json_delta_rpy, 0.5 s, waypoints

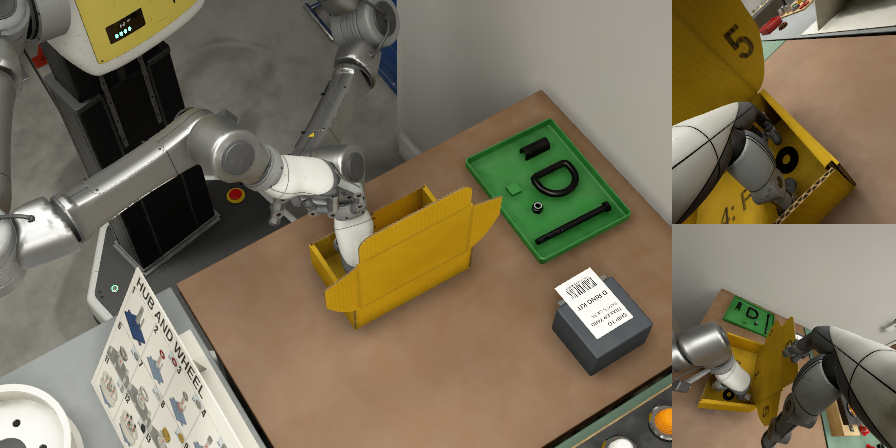R 565 -32 327, 0 0 -100, 55 84 0, 104, tips 9 -10 133, 26 112 135, 7 113 135, -11 43 72. L 564 39 8, 0 0 -100, -91 41 0, 34, tips 14 -17 123, 16 -88 125, 7 -47 80, -11 -43 71. Base. Camera 1267 -539 1646, -42 33 -85, 68 73 -5

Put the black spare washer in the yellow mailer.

{"right": {"position": {"x": 0.1, "y": 0.1, "z": 0.0}, "thumb": {"thumb_x": -0.3, "thumb_y": -0.1, "thumb_z": 0.2}, "index": {"index_x": 0.0, "index_y": 0.3, "index_z": 0.1}, "middle": {"middle_x": -0.5, "middle_y": -0.2, "middle_z": -0.2}}, "left": {"position": {"x": -0.3, "y": 0.3, "z": 63.9}, "rotation": {"roll": 0.1, "pitch": 0.2, "yaw": 0.0}, "thumb": {"thumb_x": 0.0, "thumb_y": 1.0, "thumb_z": 2.0}, "index": {"index_x": -0.1, "index_y": 2.2, "index_z": 1.8}, "middle": {"middle_x": 0.0, "middle_y": 0.0, "middle_z": 0.1}, "ring": {"ring_x": 0.0, "ring_y": 0.0, "ring_z": 0.1}}}
